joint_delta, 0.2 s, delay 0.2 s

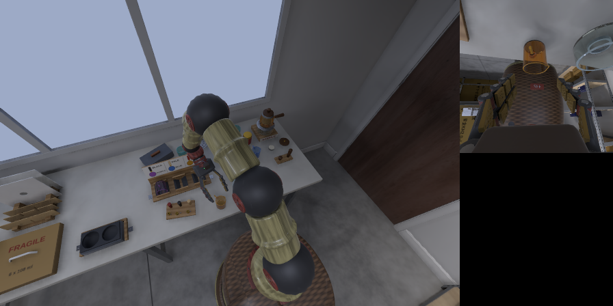R joints -10 44 19 90 -3 75 -2, 427 55 948, -73 -17 -67, 23 -97 0, 80. Torso joints 324. Base. Camera 48 163 1807, 55 -25 -80, -41 -91 0

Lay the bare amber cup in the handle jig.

R499532512484500474503494
